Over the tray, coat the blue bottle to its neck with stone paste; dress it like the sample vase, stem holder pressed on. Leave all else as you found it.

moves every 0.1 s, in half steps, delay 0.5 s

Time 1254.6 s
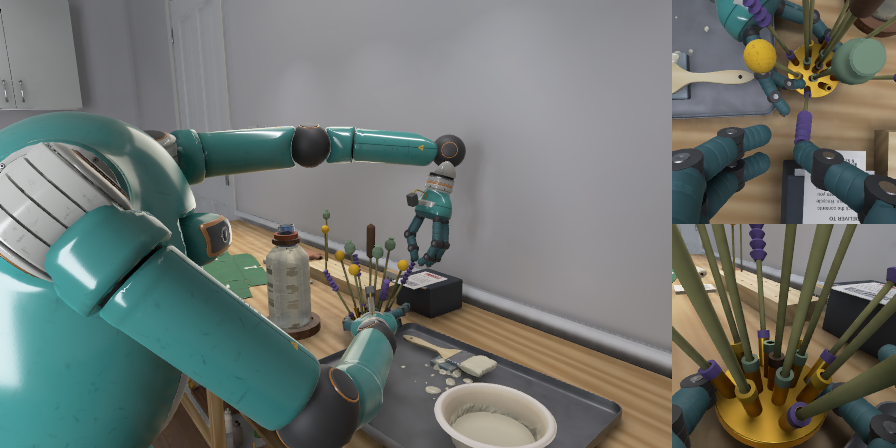C512 R519605489507522597599485496089t500444650i512576646m488524646e494576363 L546573495473596488445494583016t500516644i512483646m488482647e487511508

hold
Lt500518505
hold
L492524500t500521504i500496500m500496500
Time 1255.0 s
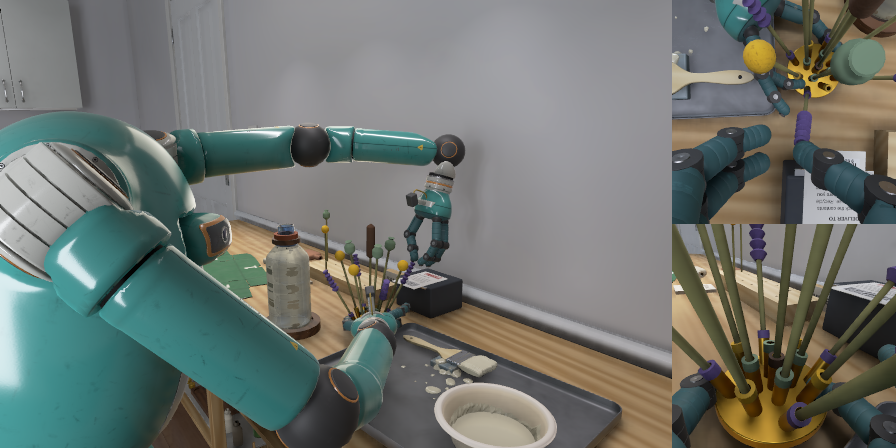C512 R519605489507522597599485496089t500444650i512576646m488524646e494576363 L545573495473596488445494583016t500515644i512483646m488482647e487511509

L497504505t500523504i500494500m500495500
L499480514498502500500t500522504i500495500
L482474543497510493500t500509501
L460474575498518489500t500490498
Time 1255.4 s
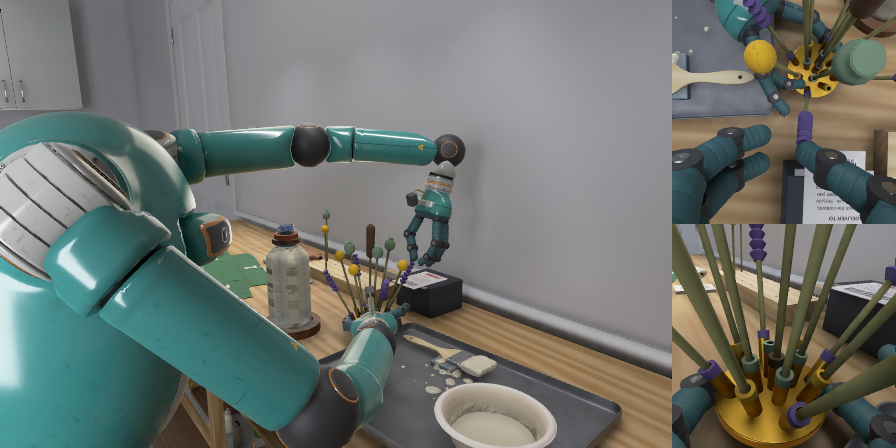C512 R519605489507522597599485496089t500444650i512576646m488524646e494576363 L545573495473596489445494583018t500518644i512483646m488482647e487511508

L442490591500522492500t500486497m500499500
L439496593500526492500t500488498
L440500591500526490500
L439500593500526490500
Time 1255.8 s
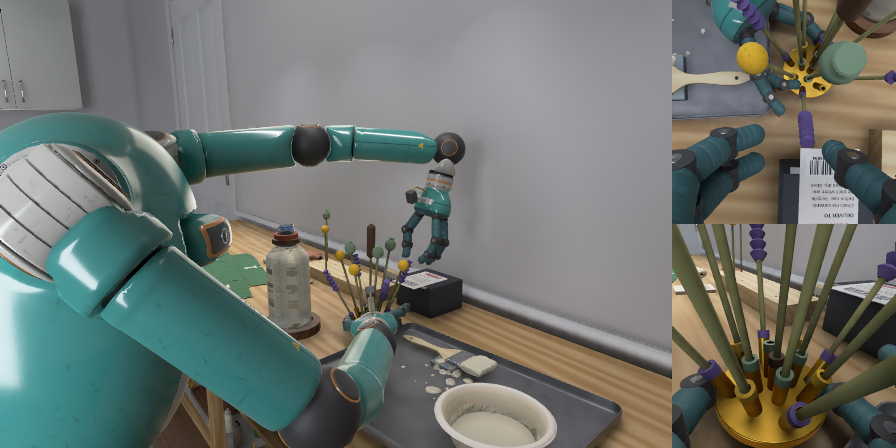C512 R519605489507522597599485496089t500444650i512576646m488524646e494576363 L545570497473596489446494584045t500539649i512477647m488478647e487511509

L439498593500524492500
L439498593500524492500
L439498593500526492500
L439500593500526492500
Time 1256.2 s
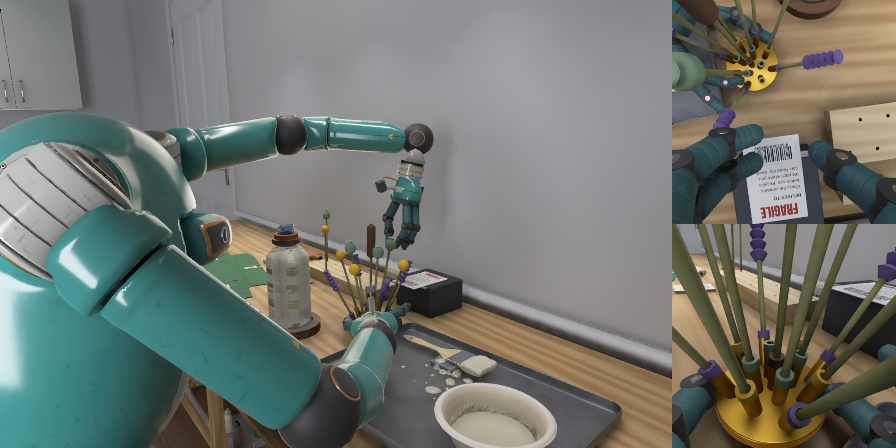C512 R519605489507522597599485496089t500444650i512576646m488524646e494575363 L533568516478597493462498592032t500526646i512477647m488477647e474505527

L439500593500524490500
L439498593500524490500
L439498593500526492500
L441498593500526492500
